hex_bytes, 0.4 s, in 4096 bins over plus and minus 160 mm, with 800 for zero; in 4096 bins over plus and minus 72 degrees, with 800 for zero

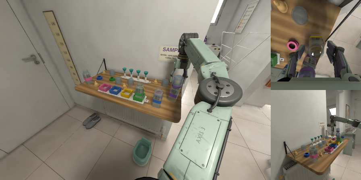R 289 301 556, 1 100 0, 99 -1 -10, 69. Base. Camera 405, 0 57 82, 100 0 0

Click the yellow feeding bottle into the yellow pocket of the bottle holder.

7FF7FF8BA8008008006D4800800800
